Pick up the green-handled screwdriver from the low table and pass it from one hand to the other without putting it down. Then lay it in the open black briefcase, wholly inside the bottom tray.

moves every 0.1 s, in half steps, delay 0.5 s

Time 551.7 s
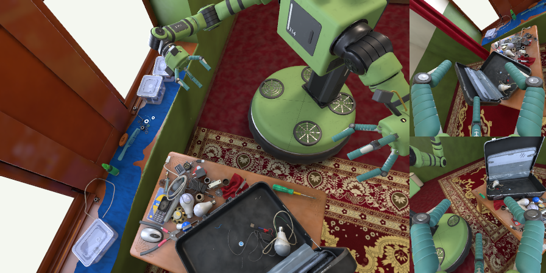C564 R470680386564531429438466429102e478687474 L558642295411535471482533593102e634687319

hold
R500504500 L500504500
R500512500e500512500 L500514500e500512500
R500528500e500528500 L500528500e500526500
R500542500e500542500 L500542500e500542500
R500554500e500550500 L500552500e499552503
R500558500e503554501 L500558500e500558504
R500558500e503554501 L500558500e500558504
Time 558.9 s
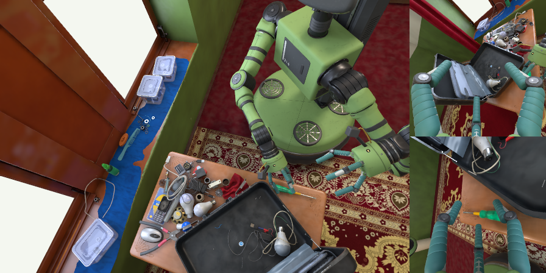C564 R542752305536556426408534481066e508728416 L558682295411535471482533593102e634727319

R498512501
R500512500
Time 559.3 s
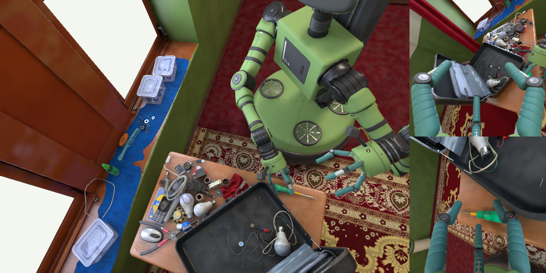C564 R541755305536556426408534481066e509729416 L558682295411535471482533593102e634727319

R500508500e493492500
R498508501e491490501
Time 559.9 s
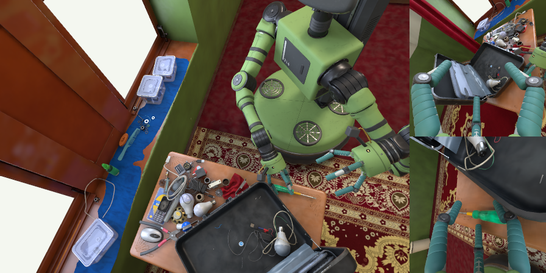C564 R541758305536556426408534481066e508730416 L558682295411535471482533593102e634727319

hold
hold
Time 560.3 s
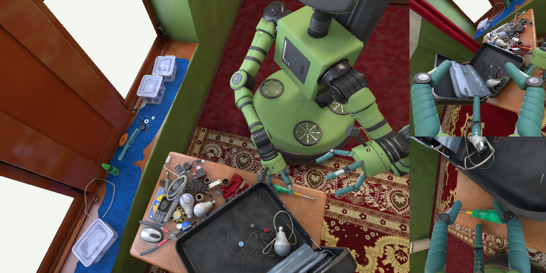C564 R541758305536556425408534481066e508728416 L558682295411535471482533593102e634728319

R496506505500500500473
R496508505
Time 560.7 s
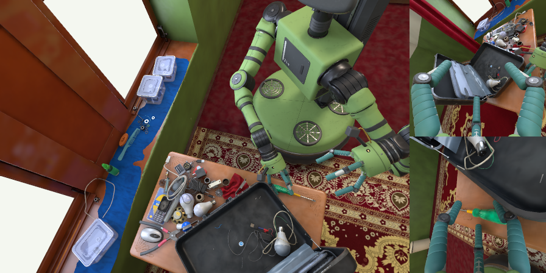C564 R541758305536556425408534481066e508728416 L558682295411535471482533593102e634727319

R496510505500500500470
hold
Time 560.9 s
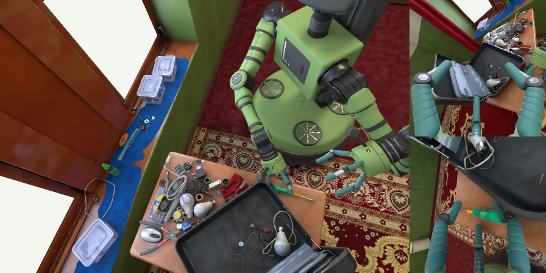C564 R541758305536556425408534481056e507729417 L558682295411535471482533593102e634727319

hold
R498508501
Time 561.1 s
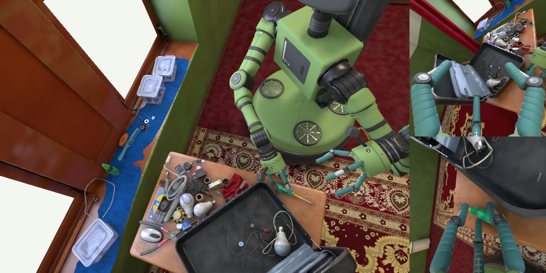C564 R541758306536556425408534481037e507729417 L558682295411535471482533593102e634727319

hold
hold
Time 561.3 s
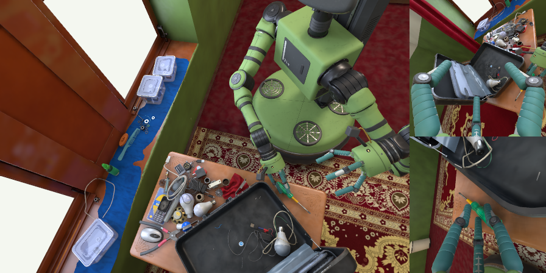C564 R541759306536556425408534480027e507729417 L558682295411535471482533593102e634727319

R498492501 L496516500497506492494
R498476501 L492530503498512485486
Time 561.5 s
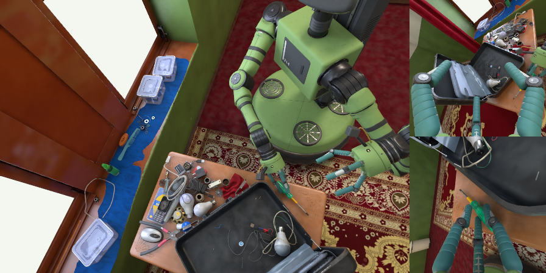C564 R541759306536555425408534480025e507730418 L558682295411535471482533593102e634727319

R500450500 L486548504495520477500
R500432500500498500500 L485552507495524473492
R490418504499494503500 L485558507493526469500
R479414508499488503500 L485560507493526469491
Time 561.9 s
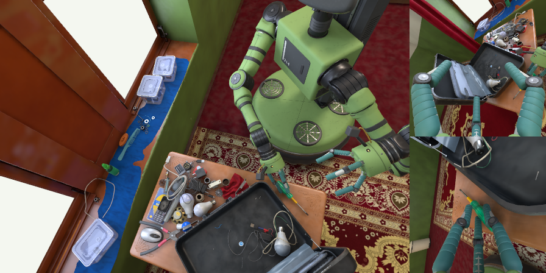C564 R541759306536555425408534480025e507730418 L558682295411535471482533593102e634727319

R469412515498482504500 L485560507493524469500
R464418518496478505500 L485562507493524469491
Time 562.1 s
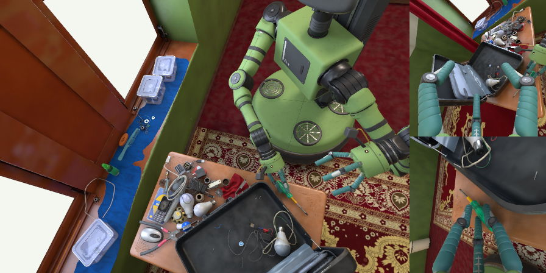C564 R540757306536556425408534481025e506728417 L557686295412540474488535593088e634727319

R462428519496476505500 L487560506493524469500
R460438518496476505500 L487558506493526469493
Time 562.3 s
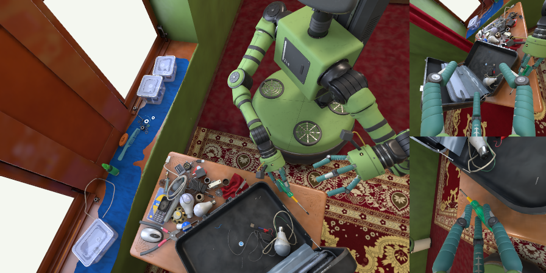C564 R540752306536556425408534481025e505726417 L556689296413545479496537593080e634727318

R464450518496478505500 L487556506493524469500
R467458516496480505500 L487552506494522471495
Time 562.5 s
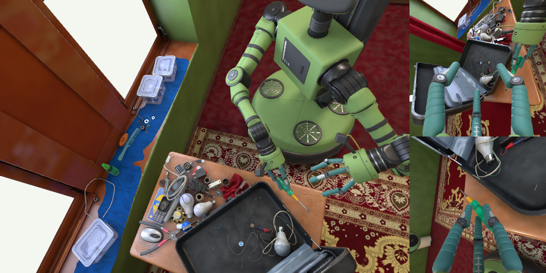C564 R538742307539556427408533477025e502720417 L554696297417554486510539591071e634725318

R474468514499484506500 L489546505494520475500
R476474510498486504500 L492540503496518479496
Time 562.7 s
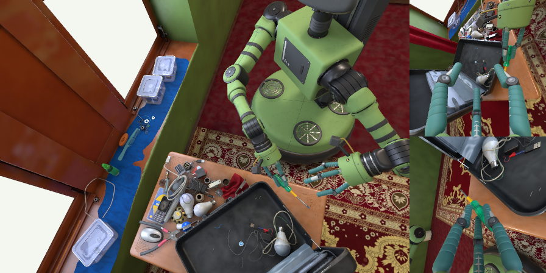C564 R535735309543556429410531470025e500717417 L553701297422562491521540589062e634723317

R485484507 L492536503496516482500
R492494503498496501500 L495532503497512483500
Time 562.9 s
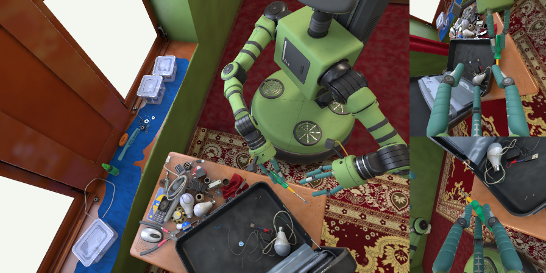C564 R531729311547556432412529463025e499714417 L552707298428569495532539586055e634721316

L497520502496508490500
hold
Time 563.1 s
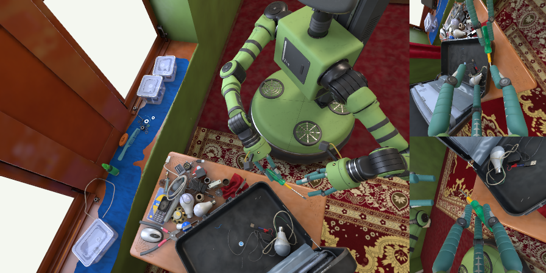C564 R528726312551556434414527457025e498712417 L550712298434575499541538583050e634719315

hold
hold
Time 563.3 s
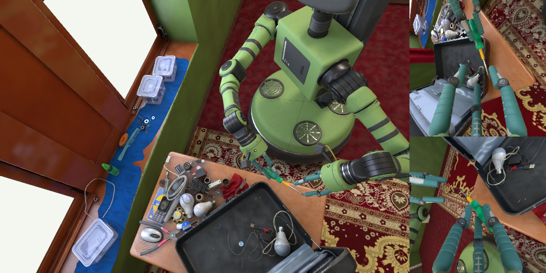C564 R526724313553556436415526453025e498710417 L550715298439579501548536580046e633717314

L490512499500498500496
L483526499503498501492
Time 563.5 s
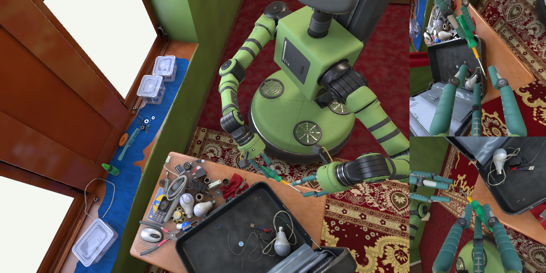C564 R526723313553556436416526452025e498710417 L549718299443582502553534578046e633716313

L478536499e507498503
L478536499501500502496
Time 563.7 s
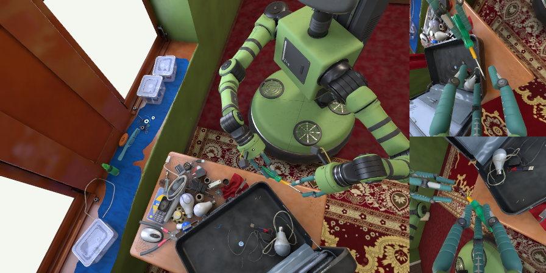C564 R526723313553556436416525452025e498710417 L549719299444583503554534577046e633716314

L481532500500500500500
L482526502
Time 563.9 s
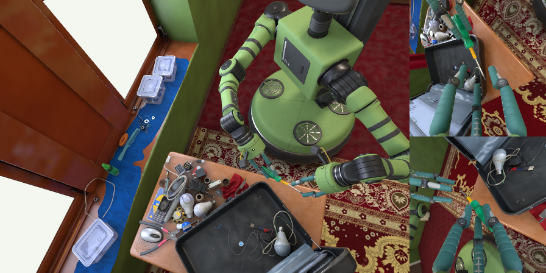C564 R526723313553556436416525452025e498710417 L549719299444583502554534577046e633716314

L488516500
hold
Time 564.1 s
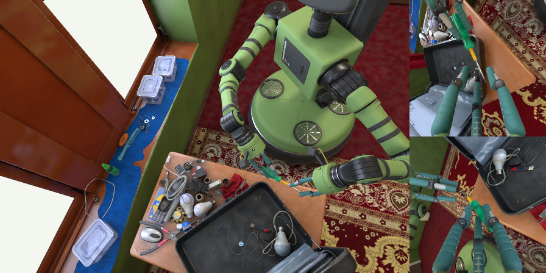C564 R526723313553556436416525452025e498710417 L547722299444583503553533578038e633716314

hold
L502500499500500500466
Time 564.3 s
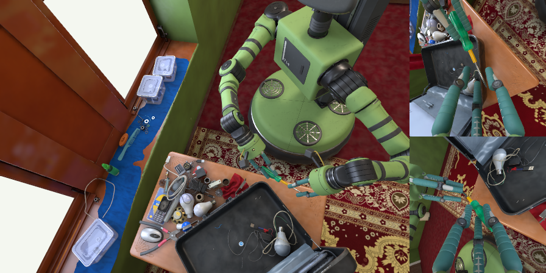C564 R526723313553556436416525452025e498710417 L545725299444583503553534578034e634716314

hold
hold
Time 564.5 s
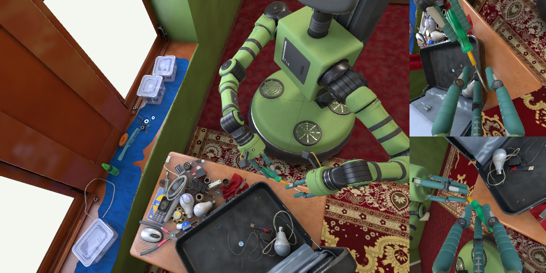C564 R526723313553556436416525452025e498710417 L544727299444583503553533578034e634716314

hold
hold
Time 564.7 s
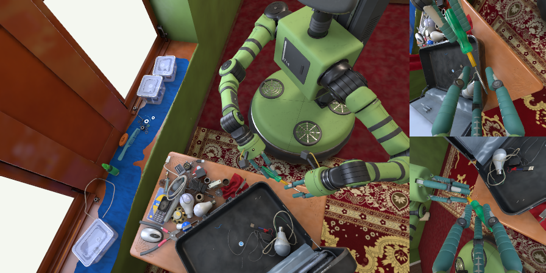C564 R526723313553556436416525452025e498710417 L543727299444583503553533578034e634715314

hold
R500500500500500500530
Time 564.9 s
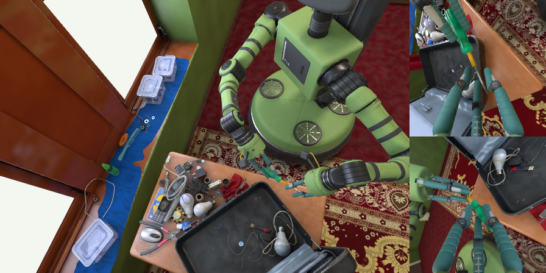C564 R526723313553556436416525452025e498710417 L543728299444583503554533578009e634716314

hold
hold
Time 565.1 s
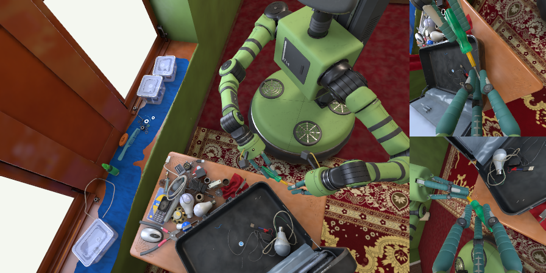C564 R526723313553556436416525452024e498710417 L544728299444583503554533578008e634716314

hold
R494492509
R482480523
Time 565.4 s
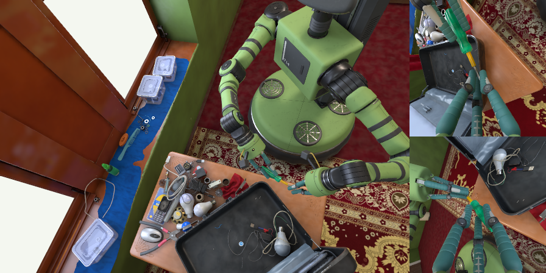C564 R526723313553556436416525452025e498710417 L544728299444583503554533577008e634716314

R468468546
R460464565e454504548
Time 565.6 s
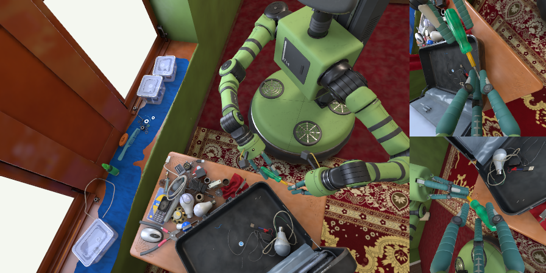C564 R526723313553556437416525452048e498710417 L544728299444583503554533578008e634716314

R462470576e452512559 L493502500500494500500
R471482577e456518561 L482506495502484499500
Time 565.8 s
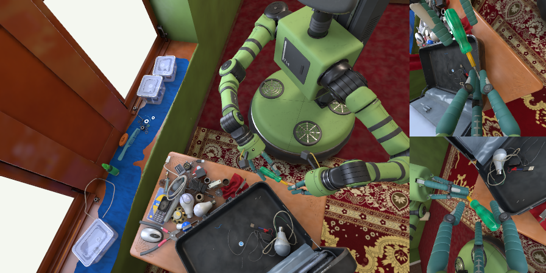C564 R526723313553556437416525452055e498710417 L544728299444583503553533578008e634716314

R481492571e462518557 L469512489503472498500
R486498561 L459516483505464497500
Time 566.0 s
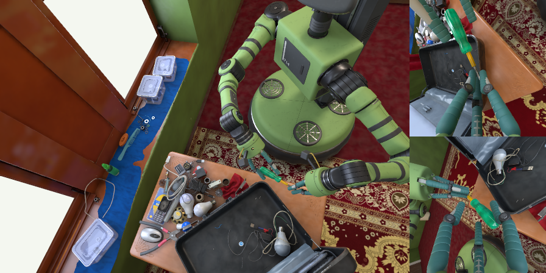C564 R524721316553556436416525452055e495710420 L544728299444583503554533578008e634716314

R492500543 L455520481505458497500
R496502524 L453520482505458497500
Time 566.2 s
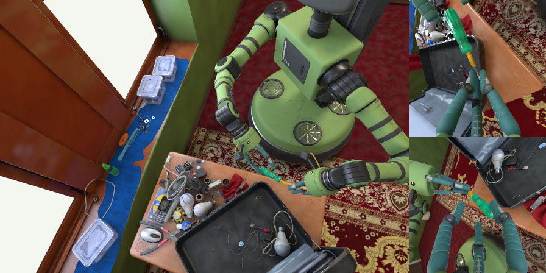C564 R521719320553556436416525452055e493710422 L544728299444583503554533578008e634716314

L453520482505456497500
L452520480503456498500
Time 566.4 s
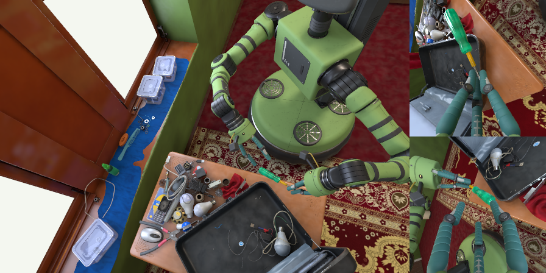C564 R518716329553556436416525453055e487712431 L542728298444583500549533581008e633714313

L452520480502456496500
L452520480504456495500
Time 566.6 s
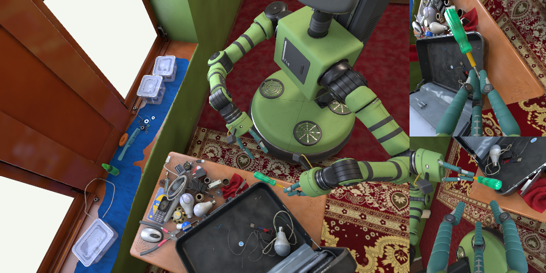C564 R517716333553556436416525453055e485713433 L539729297445584496542531585008e632712312

L452520480505456497500
L452520480505456497500
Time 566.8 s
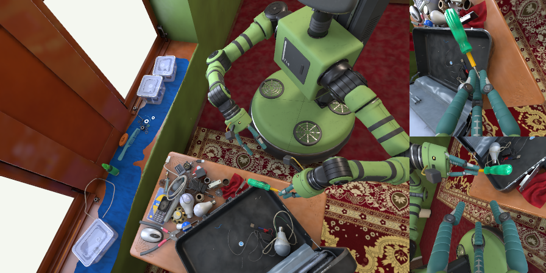C564 R516716336553556436416525452055e484714436 L534732295448585489528529592008e628705309

L455520481505456497500
L453520482505456497500
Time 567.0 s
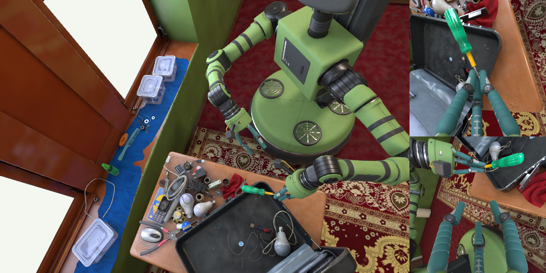C564 R516716336553556436416525452055e484714435 L529734293451585483515528595008e624699307

L455522481505458497500
L453526482505458497500
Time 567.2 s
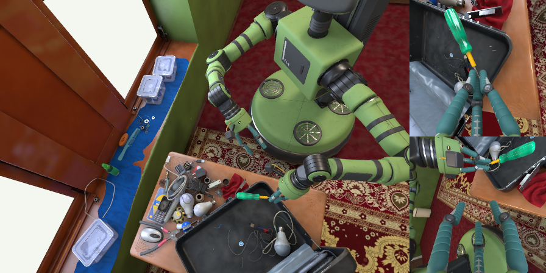C564 R516716336553556437416525452055e484714435 L526735292454586479506527596008e622695306

L455536481505460497500
L456548483503462498500
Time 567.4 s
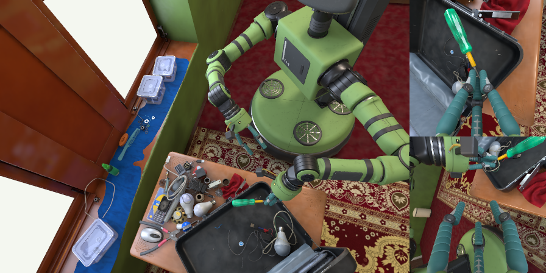C564 R516716336553556437416525452055e484714435 L521738289460587473489525596008e612685304

L464558485503470498500e418482512
L474562485502480499500e430486513
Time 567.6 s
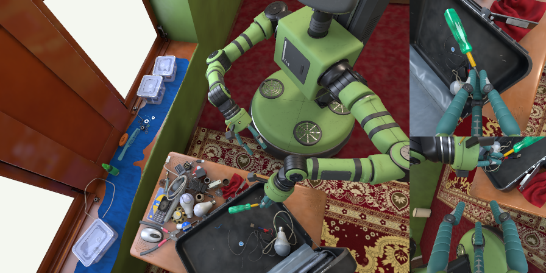C564 R516716336553556436416525452055e484714435 L516739288465588469476524594008e604679304

L485558488500488500500e451494509
L492552491
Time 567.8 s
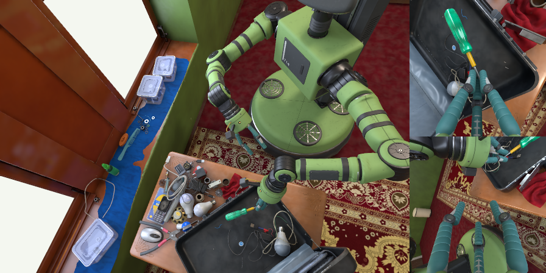C564 R516716336553556436416525452055e484714435 L512742286471589466465522591008e595676304

L498538497
R498500501 L499522498
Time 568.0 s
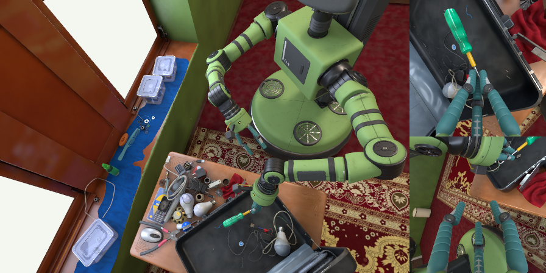C564 R516716336553556436416525452055e484714435 L508747284476590464454522586008e587675305

L500510500
hold
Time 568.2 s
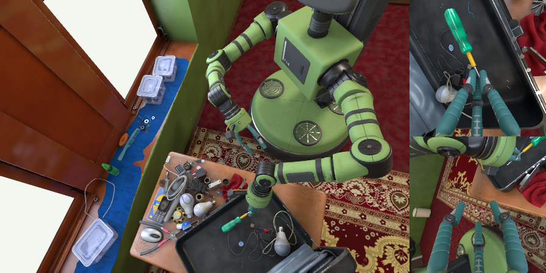C564 R516716336553556436416525452055e484714435 L506751283478591464450522584008e584673306

hold
hold
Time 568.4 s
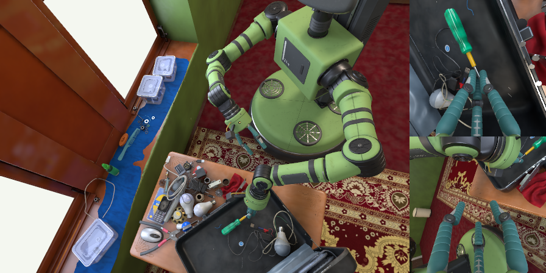C564 R516716336553556436416525452055e484714435 L506756282479590463448522583008e581674306

L502502499502500499500
hold
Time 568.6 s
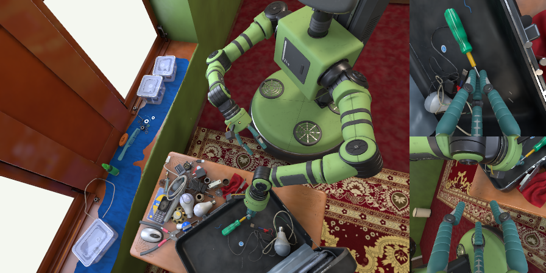C564 R516716336553556437416525452055e484714435 L505759282479590463448522583008e580675306

L502502499502500499510
L503504501
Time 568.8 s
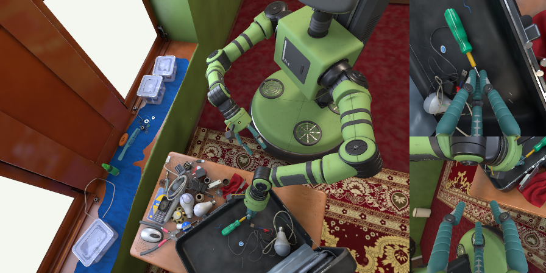C564 R516716336553556436416525452055e484714436 L505759282478590463448522583008e580675306

L501502502501502497514
L501498502
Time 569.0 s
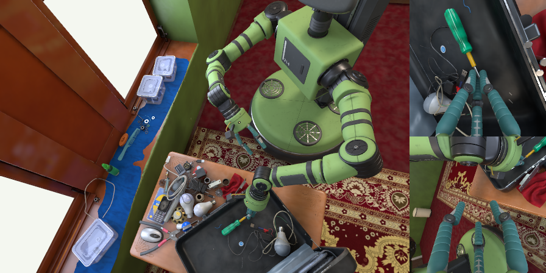C564 R516716336553556436416525452055e484714436 L505759282478590463448522583008e580675306

L502484503
L504466507
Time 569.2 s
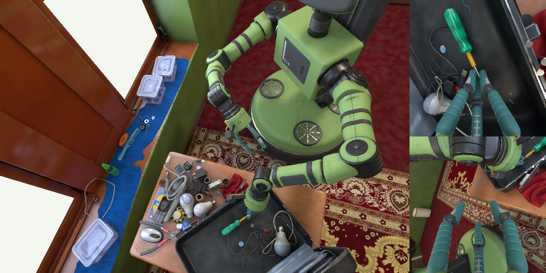C564 R516716336553556436416525452055e484714436 L505759282478590463448521583014e580675306

L510442515
L514422522
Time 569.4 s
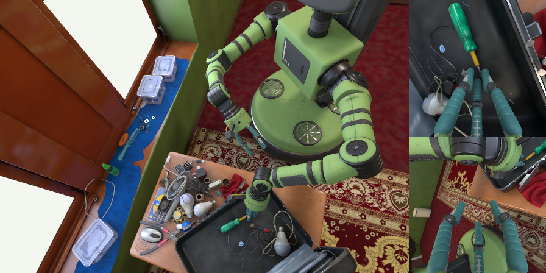C564 R516716336553556437416525452055e484714436 L506760282479591463448521583027e580675306

L524412530502500499511
L534412535
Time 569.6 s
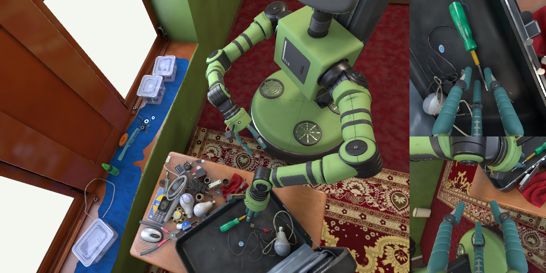C564 R516716336553556437416525452055e484714435 L506759282479591464449522583028e580675306

L539418537502500499515
L538428535e552486503
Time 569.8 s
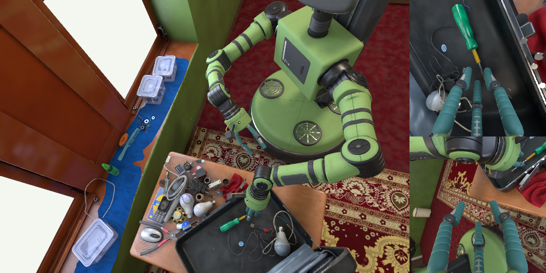C564 R516716336553556437416525452055e484714435 L506754284479591464449522583028e582673306

L534440531500498500504
L529452527
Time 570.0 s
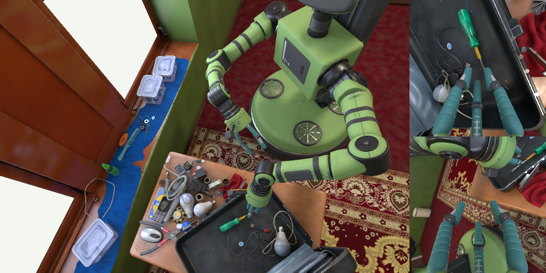C564 R516716336553556437416525452055e484714435 L508746286479591464449522583031e586670307

L521466518
L511480510
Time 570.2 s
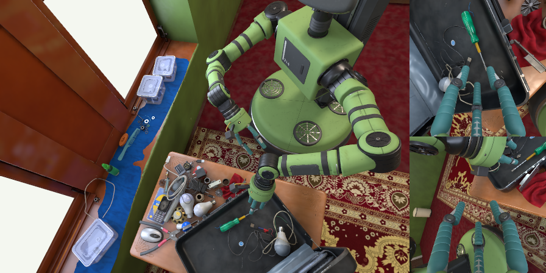C564 R516716336553556437416525452055e484714435 L512739289479591464449521584046e591667308

hold
hold
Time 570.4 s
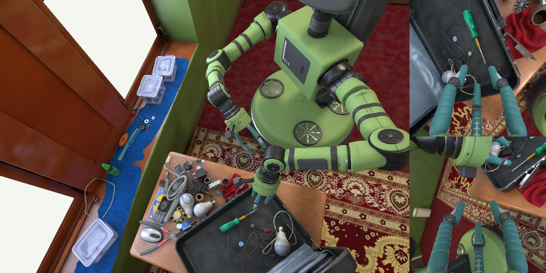C564 R516716336553556437416525452055e484714435 L515733292479591464449521584050e595666308

hold
hold
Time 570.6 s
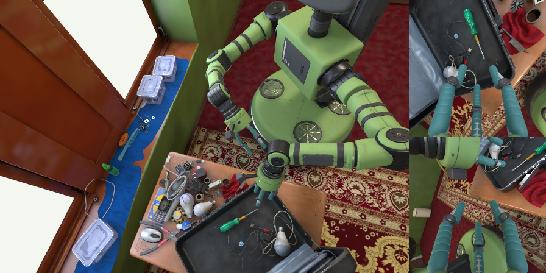C564 R516716336553556437416525452055e484714435 L517729294479591464449521583050e598666308

hold
hold
